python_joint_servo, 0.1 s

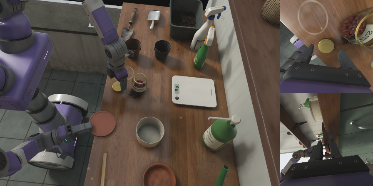R joints 58 79 5 116 102 80 56, 400 -197 5, 91 42 0, 0 0 -100, 26. L joints -10 60 5 89 143 -42 86, 498 30 54, 0 0 -100, 68 -74 0, 81. Torso joints 368. Camera 608 -512 862, 0 52 -85, 99 9 5
right.servo_j([1.020, 1.386, 0.081, 2.025, 1.781, 1.396, 0.972])
right.gripper.move(0.026)
left.servo_j([-0.177, 1.046, 0.093, 1.554, 2.487, -0.738, 1.502])
left.gripper.move(0.081)
torso.move(0.368)

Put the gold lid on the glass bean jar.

right.servo_j([1.017, 1.385, 0.086, 2.019, 1.785, 1.392, 0.978])
